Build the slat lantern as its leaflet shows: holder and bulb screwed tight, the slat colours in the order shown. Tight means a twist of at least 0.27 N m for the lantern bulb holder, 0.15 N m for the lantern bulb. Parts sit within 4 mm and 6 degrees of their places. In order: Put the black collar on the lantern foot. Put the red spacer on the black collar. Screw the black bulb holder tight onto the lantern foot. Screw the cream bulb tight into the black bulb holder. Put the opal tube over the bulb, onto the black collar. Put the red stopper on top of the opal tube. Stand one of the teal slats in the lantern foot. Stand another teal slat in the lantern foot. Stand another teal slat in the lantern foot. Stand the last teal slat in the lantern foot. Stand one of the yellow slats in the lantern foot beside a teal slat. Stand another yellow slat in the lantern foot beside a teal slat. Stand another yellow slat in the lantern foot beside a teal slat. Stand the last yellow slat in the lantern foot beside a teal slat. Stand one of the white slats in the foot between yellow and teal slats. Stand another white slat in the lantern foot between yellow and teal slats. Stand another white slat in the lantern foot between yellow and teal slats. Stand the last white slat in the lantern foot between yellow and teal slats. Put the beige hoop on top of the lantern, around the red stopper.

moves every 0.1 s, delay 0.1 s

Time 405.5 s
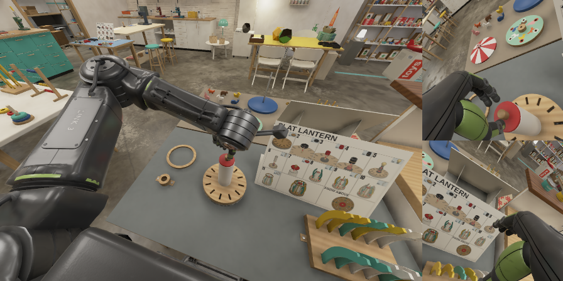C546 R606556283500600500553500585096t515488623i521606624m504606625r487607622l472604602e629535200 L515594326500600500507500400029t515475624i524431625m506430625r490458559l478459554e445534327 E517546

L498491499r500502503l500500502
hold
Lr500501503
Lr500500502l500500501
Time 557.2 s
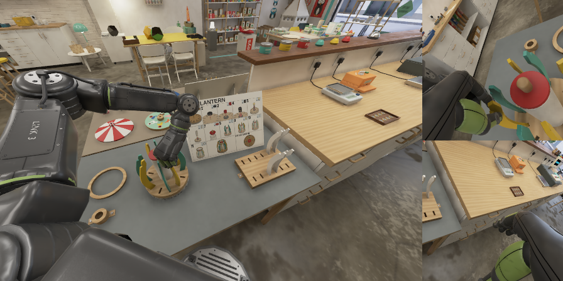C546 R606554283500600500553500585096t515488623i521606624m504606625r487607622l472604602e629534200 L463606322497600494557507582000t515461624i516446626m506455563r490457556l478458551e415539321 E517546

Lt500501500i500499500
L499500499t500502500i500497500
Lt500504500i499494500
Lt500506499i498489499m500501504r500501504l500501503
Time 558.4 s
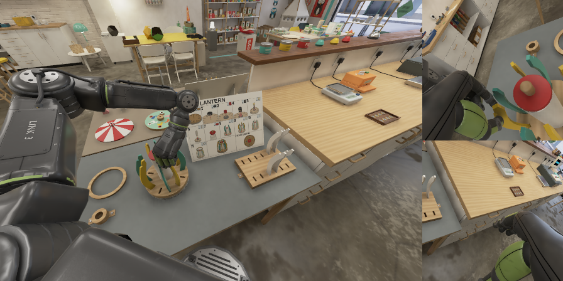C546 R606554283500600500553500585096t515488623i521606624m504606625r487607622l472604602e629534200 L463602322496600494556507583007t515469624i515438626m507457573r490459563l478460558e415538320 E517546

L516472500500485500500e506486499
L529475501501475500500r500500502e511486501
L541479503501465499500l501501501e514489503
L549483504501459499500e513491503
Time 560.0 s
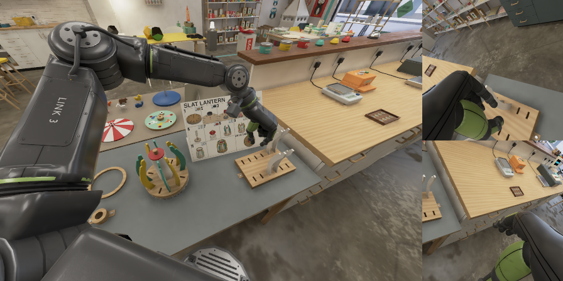C546 R606554283500600500553500585096t515488623i521606624m504606625r487607622l472604602e628534200 L543588330500600499402500520006t515469624i515438626m507457574r490459566l479461560e448520322 E517546

L549513507501466499500e562482478
L540512505501472499500e554489479
L527508503501481499500e539496484
L514505502501489499500e523499490
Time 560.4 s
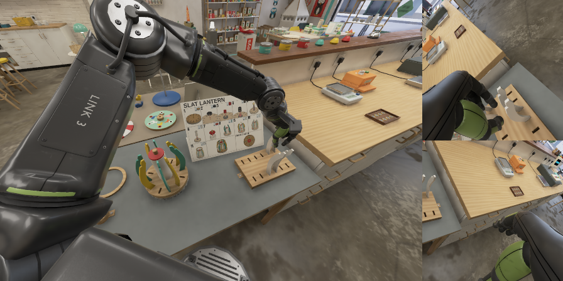C546 R606555283500600500553500585096t515488623i521606624m504606625r487607622l472604602e628534200 L563595333499600499404499472006t515469624i515438626m507457574r490459566l479461560e471513315 E517546

L504502501e511500495
Le505500498
L499499499501500500500
L499499499
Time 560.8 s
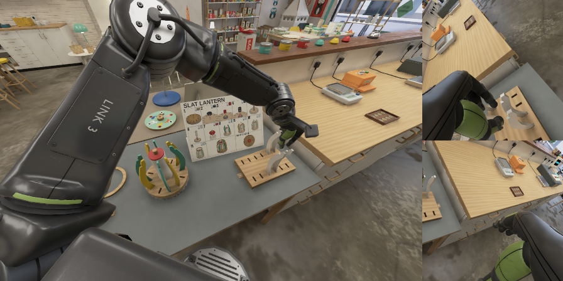C546 R605554283500600500553500585096t515488623i521606624m504606625r487607622l472604602e628533200 L568596334500600500407500462006t515469624i515438626m507457574r490459566l479461560e477513312 E517546

hold
L498502499
L498506499e502505503
L498512498500499500500e503509505
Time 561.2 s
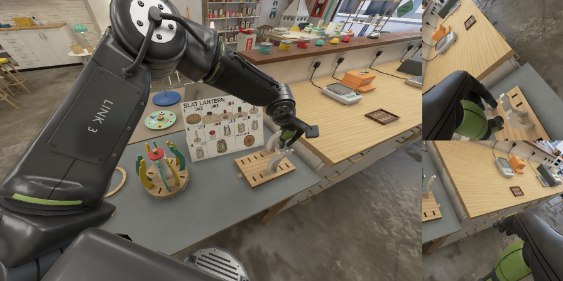C546 R606554283500600500553500585096t515488623i521606624m504606625r487607622l472604602e628534200 L568596334500600500407500462006t515469624i515438626m507457574r490459566l479461560e477513312 E517546

L498518498e504513506
L498523498500500500500e505516507
L498523499e504517508
L498519500e504515507
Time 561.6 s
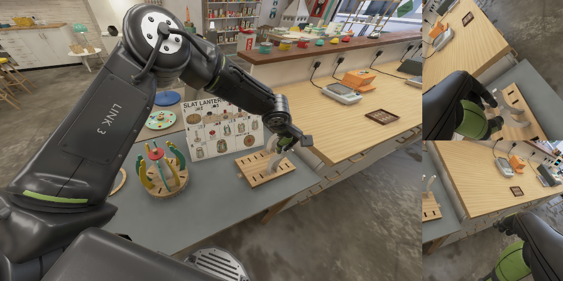C546 R606554283500600500553500585096t515488623i521606624m504606625r487607622l472604602e628533200 L567604333500600500408500461006t515469624i515438626m507457574r490459566l479461560e478517314 E517546

L499514500e503512505
L499507499t500497501i500506500e501509504
L499502499e499507503
Lt500496500i501507499e498506503
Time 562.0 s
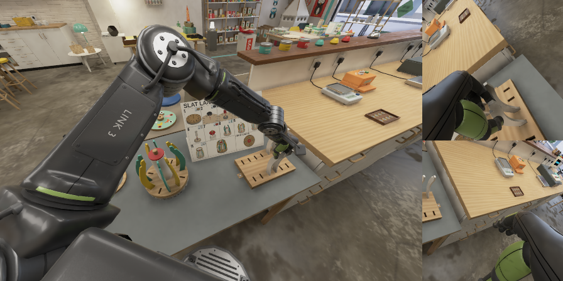C546 R605555283500600500553500585096t515488623i521606624m504606625r487607622l472604602e628534200 L568611333500600500408500462006t515468624i515439626m507457574r490459566l479461560e479522317 E517546

Lt500494500i501507500
L498499499t500494500i501506500e498505504
Lt500497500i500504500
Lt501496498i501505497
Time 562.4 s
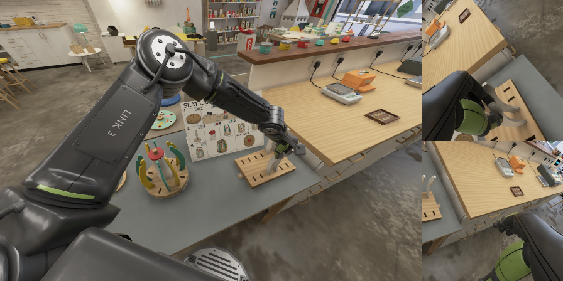C546 R606554283500600500553500585096t515488623i521606624m504606625r487607622l472604602e628533200 L567611333500600500408500461000t515464625i516445626m507457574r490459566l479461560e478524318 E517546

Lt501491496i501509496m500500497r500500497l500500498
Lt501487495i502512495
L499496499t501488496m500500497l501500497
L499490499m500500497r500500497l501499497
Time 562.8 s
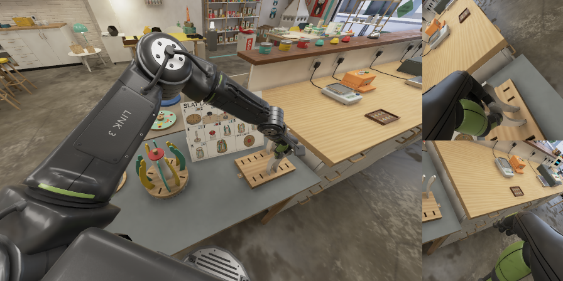C546 R606555283500600500553500585096t515488623i521606624m504606625r487607622l472604602e628534200 L567611333500600500408500461000t515463624i516447625m507457572r490459564l479461558e478525318 E517546

L497481499500501500500m500500497e490503505
L495474499500502500500m500500497r500500497l500500498e482508510
L486472498500509500500m500500497r499500497l500500498e472510513
L473474498500520500500e461511515
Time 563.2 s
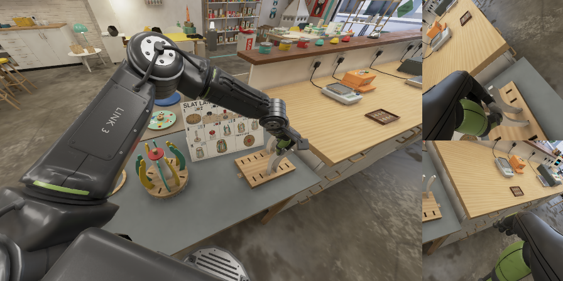C546 R605554283500600500553500585096t515488623i521606624m504606625r487607622l472604602e628533200 L567604333500600500407500463000t515463624i516447625m507457568r491459561l479460555e473525320 E517546

L460480497500529501500m500500497r500499497l500499498e452516515
L452486496500535501500e450525514
L447490495499538500500e453533512
L445492495499540500500t502488496m500499498r499499498l500499498e457531507
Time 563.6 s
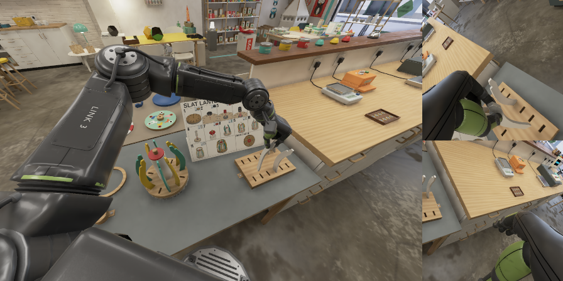C546 R606554283500600500553500585096t515488623i521606624m504606625r487607622l472604602e628533200 L552595332499600501400499501000t514463624i516447625m507456565r490459558l479460553e453532327 E517546

L443495495499540501500e466526503
L442498495499540501500e472521500
L441499495499540501500e478516499
L441500495499539501500e481512498
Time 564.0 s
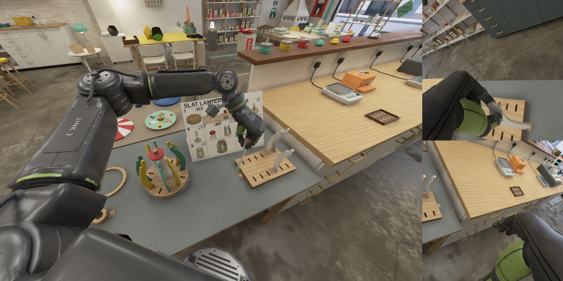C546 R606554283500600500553500585096t515488623i521606624m504606625r487607622l472604602e628534200 L528593331500600501417500556000t514463624i516447625m507455563r490458556l478459551e437543328 E517546

L441501495499538501500e482508497
L441502495500538501500e482507496
L442502495500538502500e483502495
L443502495499537502500
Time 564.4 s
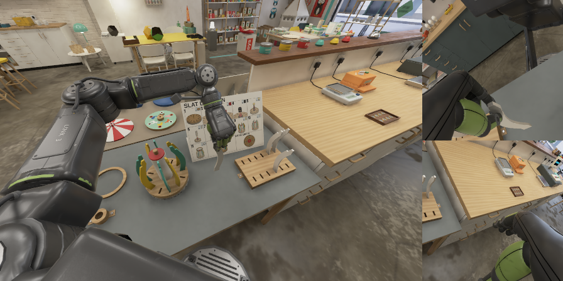C546 R606554283500600500553500585096t515488623i521606624m504606625r487607622l472604602e628534200 L503593330501600501461500592000t514463624i516447625m507455563r490458556l478459551e427547326 E517546

L449501496499533501500
L461501497500524501500
L475500498500515502500
L488500499500508502500
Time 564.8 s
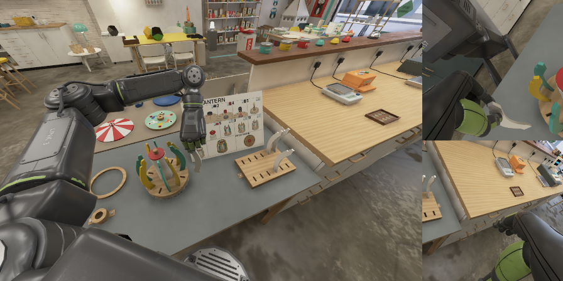C546 R606554283500600500553500585096t515488623i521606624m504606625r487607622l472604602e629534200 L482594329501600500507500600000t514463624i516447625m507455563r490458556l478459551e419548324 E517546

hold
hold
hold
hold
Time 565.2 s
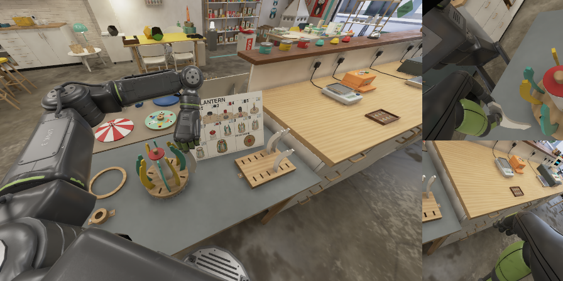C546 R606554283500600500553500585096t515488623i521606624m504606625r487607622l472604602e628534200 L479594329500600500514500599000t514463624i516447625m507455563r490458556l478459551e419548324 E517546

L494500499499498500500
L489502500498497499500
L482504500497496499500e484503493
L476506499497495499500e481502491
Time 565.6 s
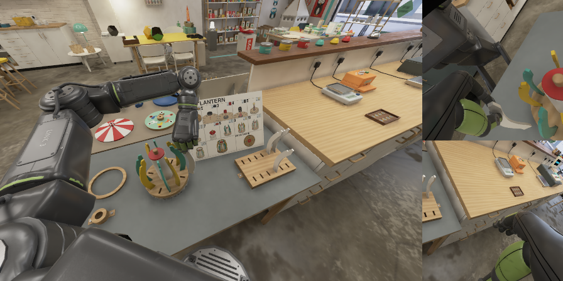C546 R606554283500600500553500585096t515488623i521606624m504606625r487607622l472604602e628534200 L477594329500600498512502599000t514463624i516447625m507455563r490458556l478459551e417549323 E517546

L475508497497496499500
L478508496
L484505496
L491503497t503489496r500499500
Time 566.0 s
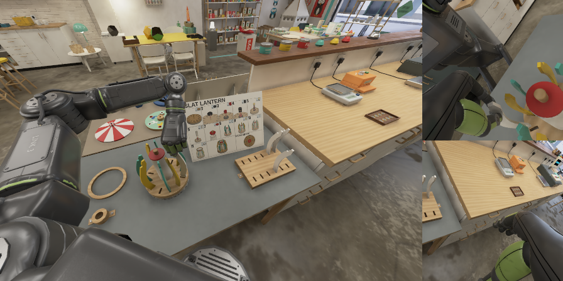C546 R606555283500600500553500585096t515488623i521606624m504606625r487607622l472604602e629534200 L468598328501600494506506600000t514463624i516447625m507455563r490458556l478459551e409551319 E517546

L497501498
L499500499
hold
hold
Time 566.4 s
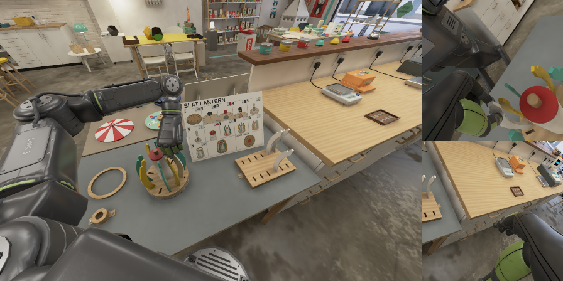C546 R606555283500600500553500585096t515488623i521606624m504606625r487607622l472604602e629534200 L465599327501600494506505600000t515463624i516447625m507455563r490457556l478459551e407552317 E517546

hold
L500500500
L501501502500501500500
L501501503
L501501503500501500500
L501501503500502500500
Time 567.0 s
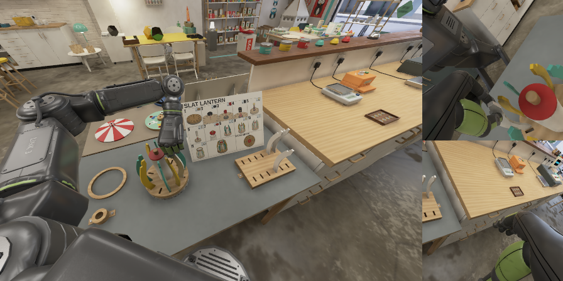C546 R606555283500600500553500585096t515488623i521606624m504606625r487607622l472604602e629534200 L466600328501600494507506600000t515463624i516447625m507455563r490457556l478459551e408552318 E517546

L501502503
L500502501
L499502500
L499502499
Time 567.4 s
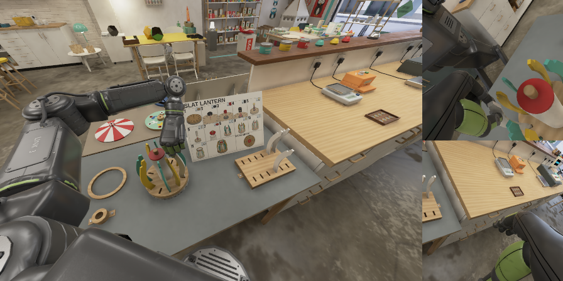C546 R606555283500600500553500585096t515488623i521606624m504606625r487607622l472604602e629534200 L466601330501600494509506599000t515463624i516447625m507455563r490457556l478459551e409552319 E517546

L499502499
L499501499
L499502499
L500503499
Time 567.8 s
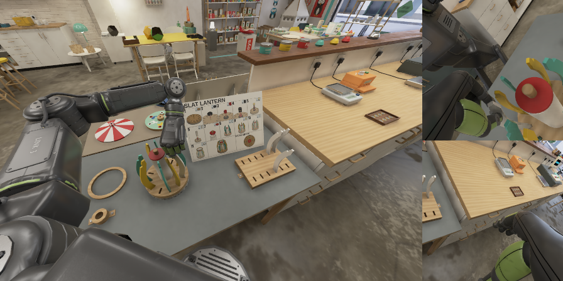C546 R606555283500600500553500585096t515488623i521606624m504606625r487607622l472604602e629534200 L466602330501600494509506599000t515463624i516447625m507455563r490457556l478459551e409553319 E517546

L500504499
L499504499
L499504499
L499504499
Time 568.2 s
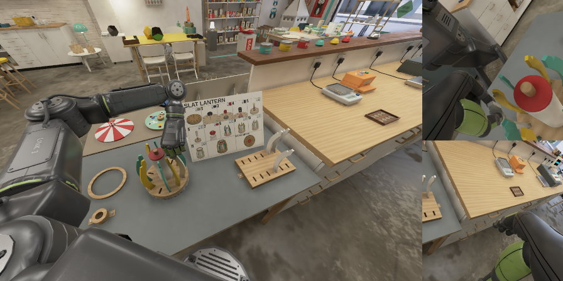C546 R606555283500600500553500585096t515488623i521606624m504606625r487607622l472604602e629534200 L466604330501600494509506599000t515463624i516447625m507455563r490457556l478459551e409554319 E517546

L499504499
L499504499
L499504499
L499504499
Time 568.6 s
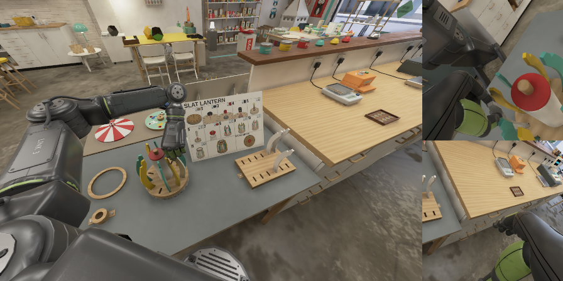C546 R606555283500600500553500585096t515488623i521606624m504606625r487607622l472604602e629534200 L466606330501600494509506599000t515463624i516447625m507455563r490457556l478459551e409555319 E517546

L499504500
L499499499
hold
hold
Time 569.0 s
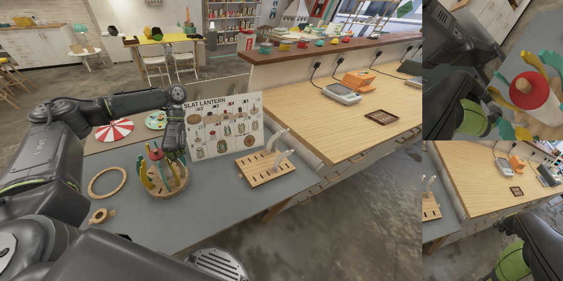C546 R606555283500600500553500585096t515488623i521606624m504606625r487607622l472604602e629534200 L466607330501600494509506599000t515463624i516447625m507455563r490457556l478459551e409555319 E517546

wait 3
Lt502490497
L500499500t501495499i501506498
Lt500501500i500499500
Lt500502500i500497500
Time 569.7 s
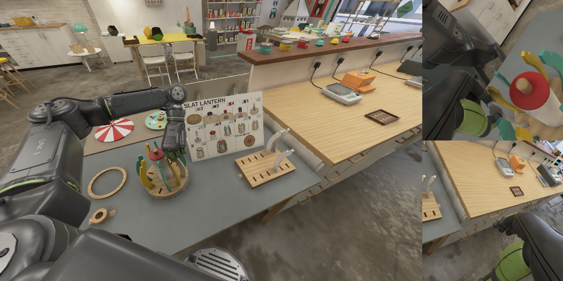C546 R606555283500600500553500585096t515488623i521606624m504606625r487607622l472604602e629534200 L466607330501600494509506599000t515464624i516447626m507455563r490457556l478459551e409555319 E517546

L499500499t500504500i499496500
Lt500505500i499492500m500500502r500501502l500501501
Lm500503504r500501504l500501503
Lt500501500i499496500m500501507r500503505l501503504
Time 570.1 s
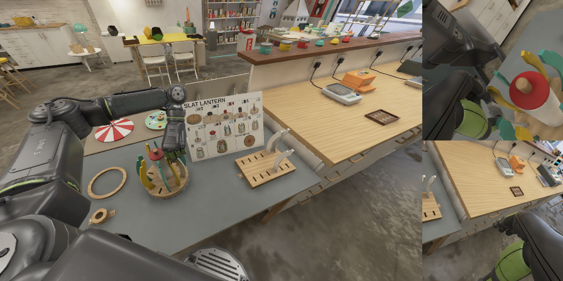C546 R606555283500600500553500585096t515488623i521606624m504606625r487607622l472604602e629534200 L466607330501600494509506599005t515468624i516441625m507456564r490458557l478459551e409555319 E517546

Li500499500m500500504r500501506l501501506
Lm500500503r500500504l500500504
L499498499m499500502r500500504l500500502
L499493499r500500502l500500502
